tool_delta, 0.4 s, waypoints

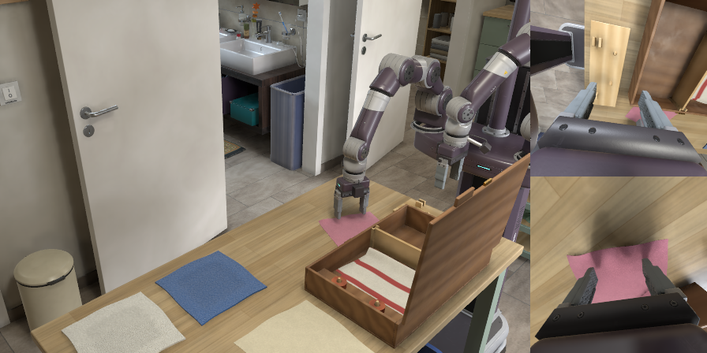R 275 914 1457, 0 100 0, 94 0 33, 80. L 551 770 1409, -1 100 -1, -73 -1 -68, 75. Base. Camera 953, 0 47 88, 100 0 0

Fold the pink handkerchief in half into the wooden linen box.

R494500511500500500500 L500500500 B500500500
